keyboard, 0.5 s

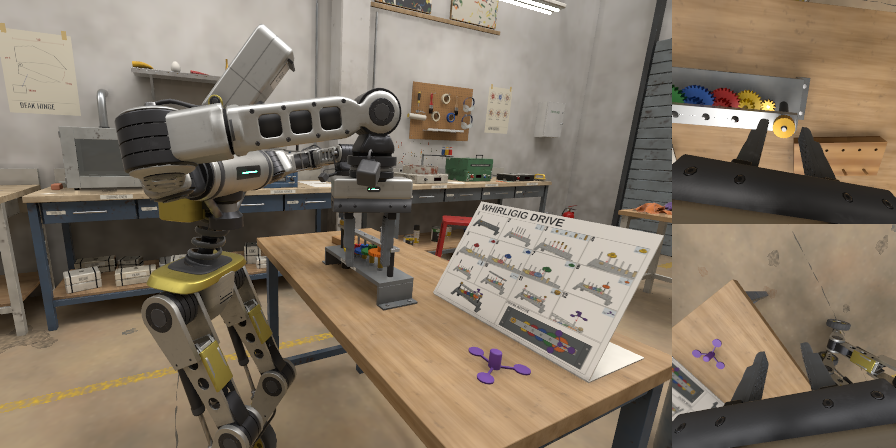R 52 161 496, 0 100 0, -100 0 -8, 43. L 33 225 1154, 0 100 0, -30 0 96, 40. Base. Camera 407, 1 22 98, 100 -2 0

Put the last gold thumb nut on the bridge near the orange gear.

L> d71 r8 s22 k3 q28 l4 z3
